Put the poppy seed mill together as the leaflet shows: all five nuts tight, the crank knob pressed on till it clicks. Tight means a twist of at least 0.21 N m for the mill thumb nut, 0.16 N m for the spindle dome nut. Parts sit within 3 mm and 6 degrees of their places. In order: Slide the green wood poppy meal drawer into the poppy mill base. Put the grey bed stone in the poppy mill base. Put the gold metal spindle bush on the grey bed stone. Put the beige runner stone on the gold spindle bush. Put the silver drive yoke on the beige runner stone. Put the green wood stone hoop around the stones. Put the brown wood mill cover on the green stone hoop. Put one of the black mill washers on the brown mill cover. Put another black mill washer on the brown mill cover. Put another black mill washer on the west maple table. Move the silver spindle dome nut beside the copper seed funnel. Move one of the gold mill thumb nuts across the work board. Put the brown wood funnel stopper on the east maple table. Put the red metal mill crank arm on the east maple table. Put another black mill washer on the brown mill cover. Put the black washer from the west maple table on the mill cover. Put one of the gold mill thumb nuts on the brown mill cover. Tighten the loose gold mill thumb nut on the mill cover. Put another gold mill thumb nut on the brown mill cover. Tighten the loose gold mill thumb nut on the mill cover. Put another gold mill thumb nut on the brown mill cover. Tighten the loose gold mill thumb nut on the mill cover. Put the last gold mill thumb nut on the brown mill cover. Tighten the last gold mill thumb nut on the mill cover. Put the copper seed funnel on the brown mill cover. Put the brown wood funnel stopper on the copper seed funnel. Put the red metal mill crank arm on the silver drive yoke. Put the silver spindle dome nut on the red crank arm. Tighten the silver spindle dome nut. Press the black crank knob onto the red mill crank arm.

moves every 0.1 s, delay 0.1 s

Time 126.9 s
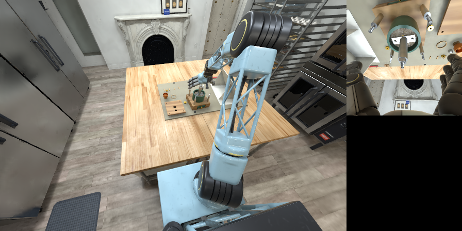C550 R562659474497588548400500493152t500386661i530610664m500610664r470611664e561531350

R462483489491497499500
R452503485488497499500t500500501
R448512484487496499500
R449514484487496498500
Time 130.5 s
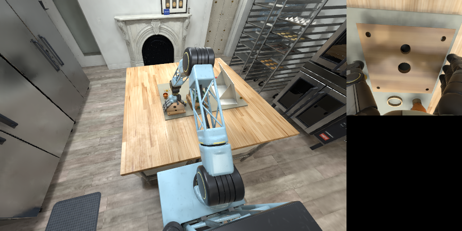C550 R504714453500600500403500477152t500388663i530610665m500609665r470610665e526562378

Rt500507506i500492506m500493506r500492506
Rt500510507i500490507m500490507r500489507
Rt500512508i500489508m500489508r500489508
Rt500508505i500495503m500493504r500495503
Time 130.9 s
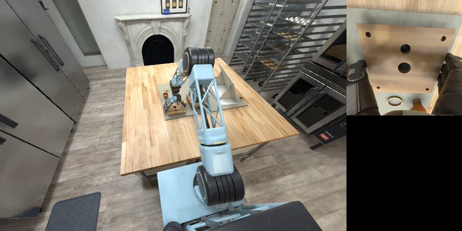C550 R504714453500600500403500477152t500395668i530602671m500602671r470602671e526562378

Rt500506503i500498500m500497501r500499500
Rt500517508i500493503m500492503r500493502
Rt500528511i500486505m500485505r500487505
Rt500531512i500484507m500483507r500485507
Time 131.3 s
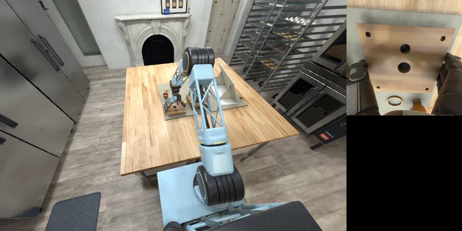C550 R504714453500600500403500477152t500398670i530601672m500600672r470600672e526561378

Rr500485506
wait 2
R500494500i500484506
R500486500
R500473500
R500463500
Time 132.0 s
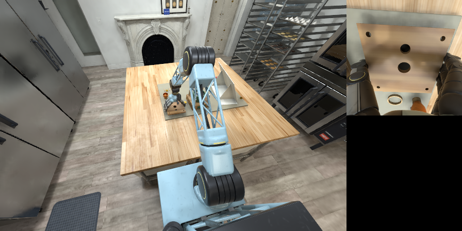C550 R504712453500600500403500477152t500398670i530600672m500600672r470600672e526560376

R500451501
R500445500e502471478
R500441500e501471476
R500441500500501500500
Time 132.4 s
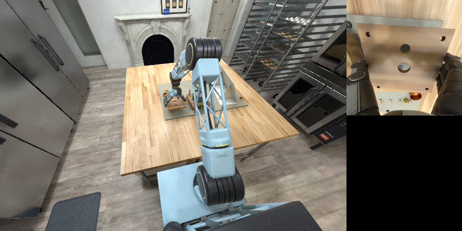C550 R504693453500600500403500477152t500398670i530600672m500600672r470600672e528549369

R503441502500505500500
R507442503499510500500
R514446505499520500500
R520453507499529500500
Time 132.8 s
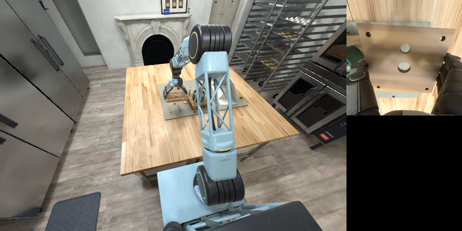C550 R505669454500600501401500484152t500398670i530600672m500600672r470600672e529538359

R525467509499536500500
R527481510499539500500
R528492511499540500500
R527497511500539500500
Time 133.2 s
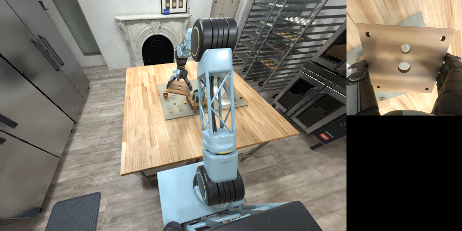C550 R515654457500600500406500534152t500398670i530600672m500600672r470600672e530534355

R527498510500539500500
R527498509500539500500t500528511i500484507m500483507r500485506
R528498510500539499500
R528498510500539499500
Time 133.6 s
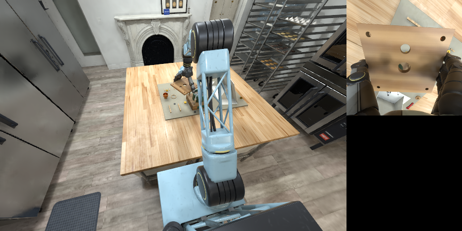C550 R526653462499600500441499581152t500398670i530600672m500600672r470600672e529536357

R527498510500539500500e494508508
R527497510500539500500
R527498510500539500500
R528499510500539500500
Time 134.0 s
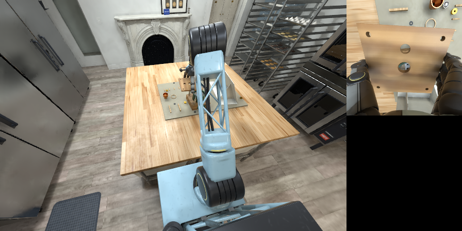C550 R538653466500600500496500600152t500398670i530600672m500600672r470599672e527539360

R528498510500539500500
R527498510500539500500
R526498509500538499500
R526499509500537499500
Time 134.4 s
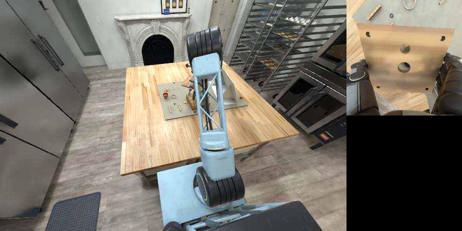C550 R550652470499600500553501585152t500398670i530600672m500600672r470599672e527544365

R525501509500536500500
R524503509500533500500
R520510507500527500500
R514517504501520500500
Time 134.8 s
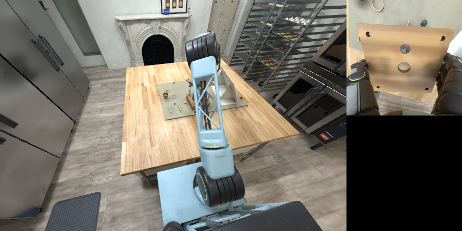C550 R560653474500600500589500546152t500398670i530600672m500600672r470599672e528550369

R507522502501511499500
R502520500
R500513500
hold
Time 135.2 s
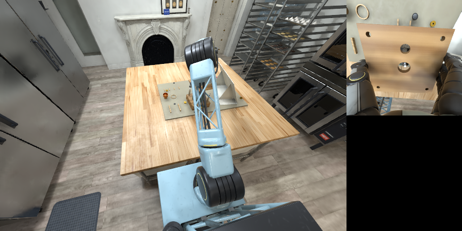C550 R564661476500600500596500528152t500398670i530600672m500600672r470599672e528554373

hold
hold
R499499500
hold
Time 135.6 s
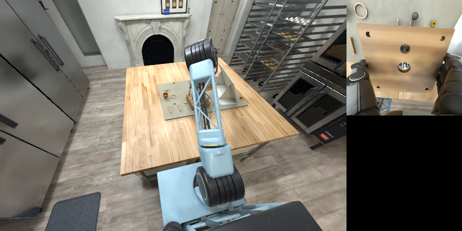C550 R564662476500600500596500528152t500398670i530600672m500600672r470599672e528555373

hold
R501504500500501501500t500527511r500484507
R502509500
R502511500
R500508500
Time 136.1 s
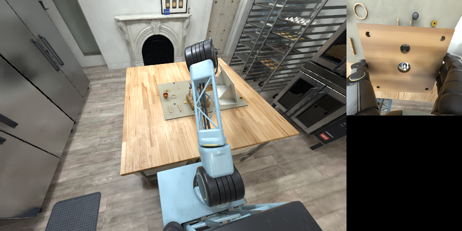C550 R565664476500600500596500527152t500398670i530600672m500600672r470599672e528555374

hold
hold
hold
hold
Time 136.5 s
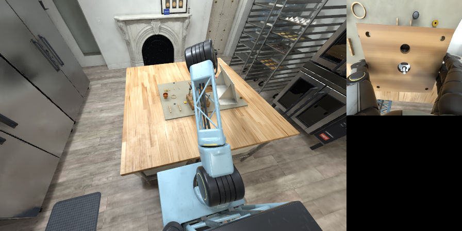C550 R565667476500600500596500527152t500398670i530599672m500599672r470599672e528556374

R500500500
hold
hold
hold
R500508499e496505504
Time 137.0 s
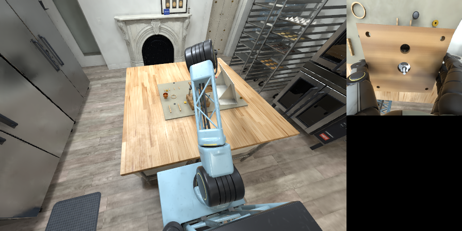C550 R565667476500600500596500527152t500398670i530599672m500599672r470599672e528556375

R500518500499500500500
R500521500
R501516500
R500511499
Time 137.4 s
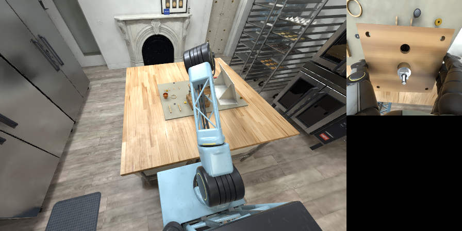C550 R565674476500600499596501527152t500398670i530599672m500599672r470599672e527560376

R499508500
hold
hold
hold
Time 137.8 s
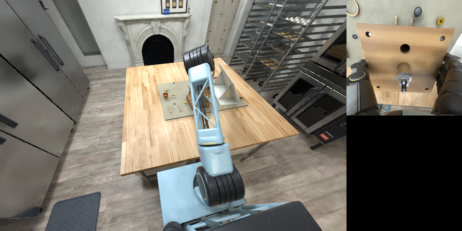C550 R565677476500600499596501527152t500398670i530599672m500599672r470599672e527562378

R500499499
hold
hold
hold
R500503500
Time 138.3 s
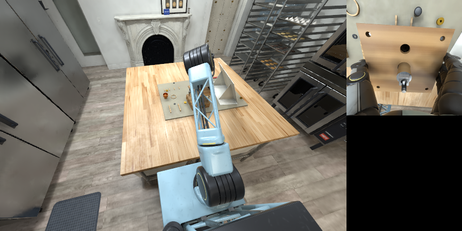C550 R565677476500600499596501527152t500398670i530599672m500599672r470599672e527562378

R501507500t500526510i500483507m500483507
R501509499
R501508499
R500507499
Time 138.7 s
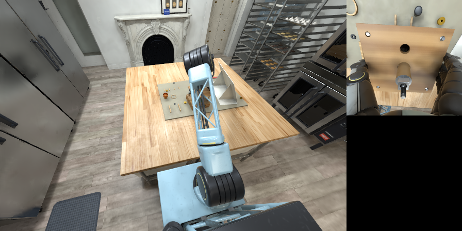C550 R565680476500600499596501527152t500397669i530599673m500599673r470599673e528563378

R500507499
R500508499
R500508500500500500500t500528511i500485506r500487505
R500505500
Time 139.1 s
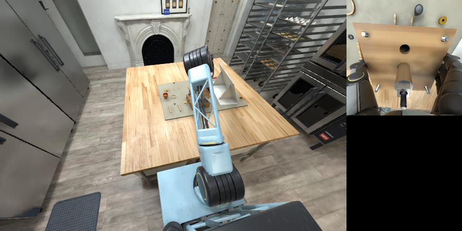C550 R565683476500600500596500527152t500397669i530599673m500599673r470598673e528564379

hold
hold
hold
hold
hold
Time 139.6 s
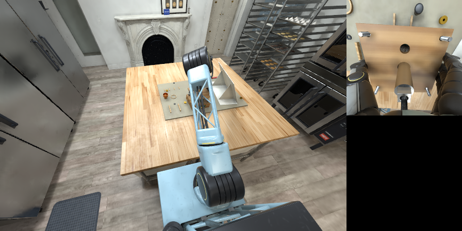C550 R565684476501600500596499527152t500397669i530599673m500599673r470599673e527564379

hold
R500502500t500513506i500492503m500492503r500493503
Rt500500501i500500501m500500501r500500501
Rt500499500i500501500m500501500r500501500
Rt500500499
Rt500501499i500500499m500500499r500500499
Rt500500499
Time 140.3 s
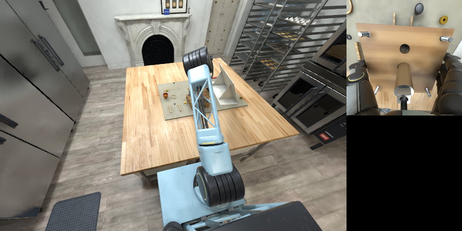C550 R565685476500600500596500527152t500395668i530601672m500601672r470601672e527565380

Rt500496497i500504496m500504496r500504496
hold
Ri500504497r500504497
Ri500503498m500504498r500503498
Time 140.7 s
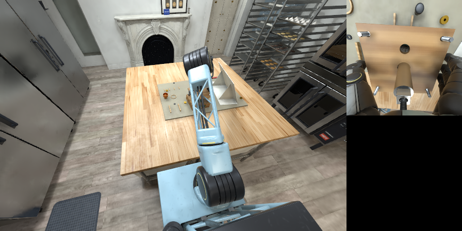C550 R565685476500600500596500527152t500392666i530604668m500604669r470604668e528565380

R500496500i500503499r500503499
R500490500t500499499
R500480500m500501499
R500470499t500498500
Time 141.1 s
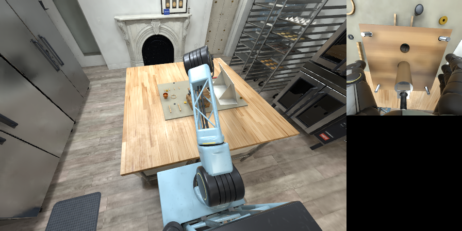C550 R565682476500600500596500527152t500391665i530608667m500607667r470608667e528564379

R500462499t500499500
R500458500
R500462500
R500471500
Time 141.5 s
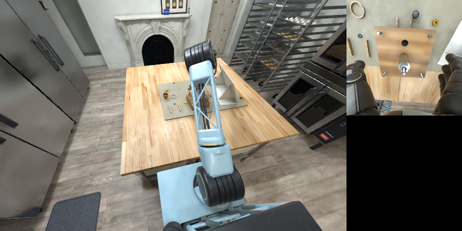C550 R565666476500600500596500527152t500390665i530608667m500608666r470608667e528557375

R500483500
R500493500
hold
R501500500
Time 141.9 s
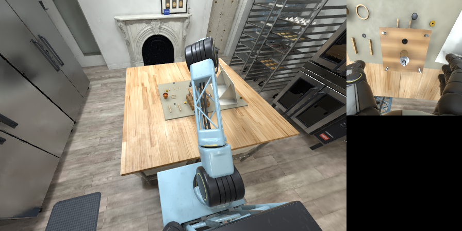C550 R565660476500600500596500527152t500390665i530608667m500608666r470608667e528554373

hold
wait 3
Ri500501499m500499501r500501499
Rt500505504i500506497m500495504r500506497
Rt500511508i500509495m500489508r500507497
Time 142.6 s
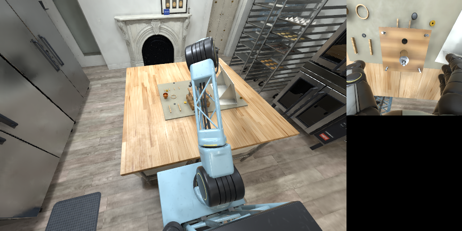C550 R565660476500600500596500527152t500390665i530608667m500607667r470608667e528554373

Rt500515510i500511494m500485510r500514492
Rt500514508i500512493m500487508
Rt500509505r500507495
Rr500503498
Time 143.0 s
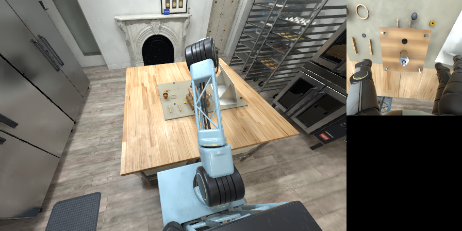C550 R565660476500600500596500527152t500404674i530623658m500593677r470623658e528554373

hold
hold
R499495500t500504500m500496500
R498491500t500507500m500493500
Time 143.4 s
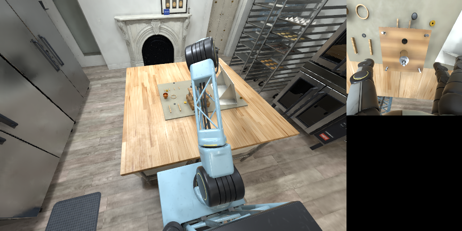C550 R565660476500600500596500527152t500408676i530625657m500590678r470625657e528554373

R495486499500498500500t500509500m500491500
R491485499500497500500t500510500m500490500
R483485499500495500500t500510500m500490500
R476488498500493500500t500508500m500490500
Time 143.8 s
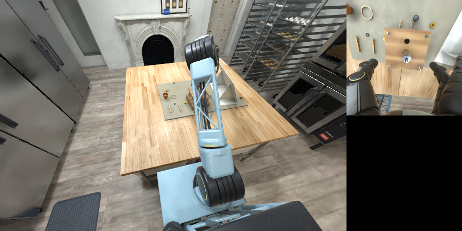C550 R562654475500600500595500530136t500419676i530625657m500578679r470625657e528552371

R471491497500491500500t500507499m500490499
R469495497500491500500t500506499m500489499
R470498497500491500500t500506500m500489500
R470500498500491500500t500507500m500489500e485498495
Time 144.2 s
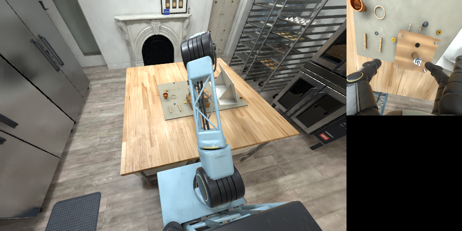C550 R550651474500600500591500542114t500427676i530625657m500565678r470625657e523549368

R469501497500491500500t500508500m500489501
R468502497500491500500t500509500m500489500
R470502497500491500500t500509500m500489498
R470503498500491500500t500509500m500488492
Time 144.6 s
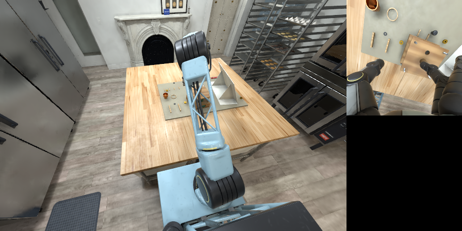C550 R537651473500600500584500554092t500436676i530625657m500551678r470625657e518547365

R469505498500491500500t500509500m500488488
R469506497500491500500t500509500m500490485
R471507497500491500500t500509500m500491490
R472509497500491500500t500509496m500491494
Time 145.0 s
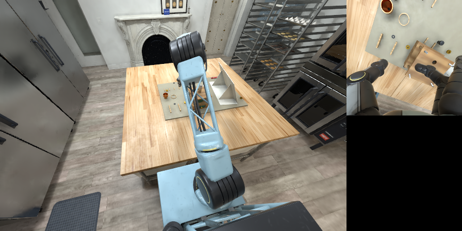C550 R524653472500600500576500565067t500446676i530625657m500535663r470625657e513547364

R472513498500492500500t500510491m500497498
R473515498500493500500t500511486m500497499
R476518498500493501500t500511485m500496500
R479521498500493501500t500510490
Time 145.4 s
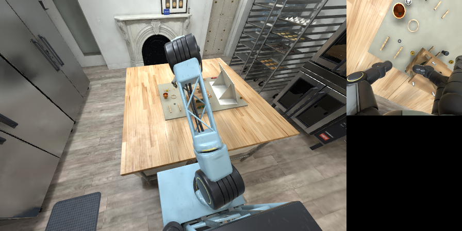C550 R512659471500600500568500573047t500460666i530625657m500530660r470625657e508549364

R483525498500495500500t500508495
R485527498500496500500t500507499
R489529499500497500500t500496504i500499501m500496499
R493529500500498500500t500503500i500495505m500487495r500497503
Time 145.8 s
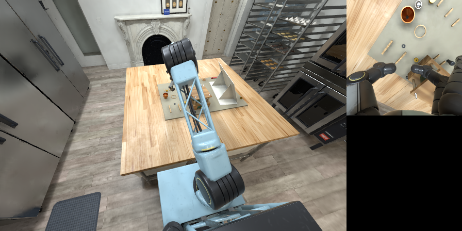C550 R505670471500600500562500578034t500469657i530625657m500526660r470625657e505553366

R496531499i500501500m500501500r500500499
R498530500501499501500t500504498i500501499r500500499
R499530499r500502498e495514509
R500530500500500500500t500501500i500501499m500503501e494515508
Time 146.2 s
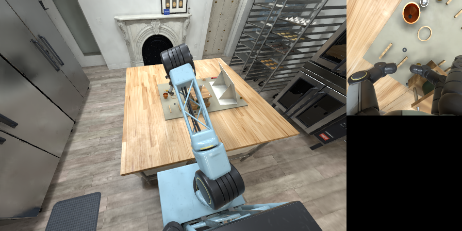C550 R503683471500600500561500580031t500471658i530623658m500525659r470623657e504558369

R499531500i500503497
R500531500
R501530500
R500528500
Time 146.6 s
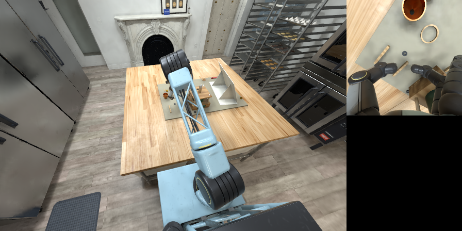C550 R503696471500600499561500579031t500471658i530622659m500526660r470625657e502565373

R500524500
R500519500
R500513499
R500509499
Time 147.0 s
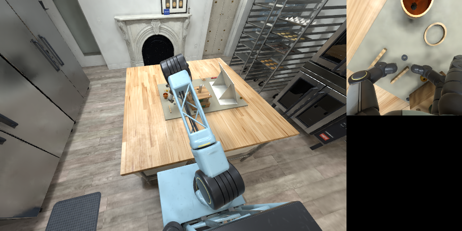C550 R503706471500600500561500579031t500471658i530622659m500526660r470625657e501571376

R500505500
R500501500
hold
hold
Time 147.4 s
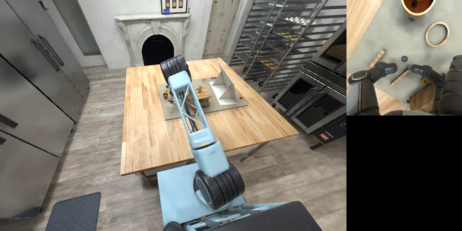C550 R503707471500600500561500579031t500471658i530622659m500526660r470625657e501572377

hold
R500500500
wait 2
R501510500
R503520501
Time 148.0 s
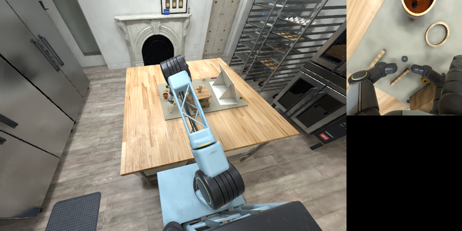C550 R503708471500600500561500579031t500471658i530622659m500526660r470625657e501572377

R503526501
R502524501
R501518499
R501512499
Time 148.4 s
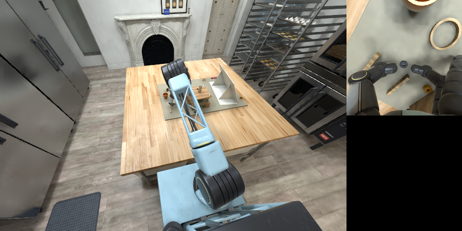C550 R504718471500600500561500580031t500471658i530622659m500526660r470625657e502578380

R501506500
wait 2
Rt500503501i500502498m500497501
Rt500507501m500494501
Rt500510501m500491501
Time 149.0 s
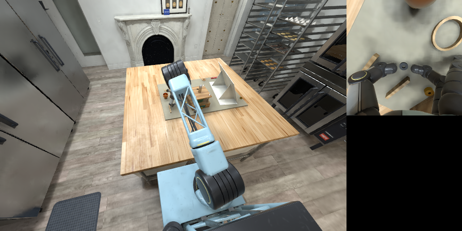C550 R504719471500600500561500580031t500471657i530622659m500526659r470625657e502579381

Rt500511500m500489500
Rt500500499m500499499r500499501
Rt500501498i500499500m500497498r500494505
Ri500495504m500497498r500493506
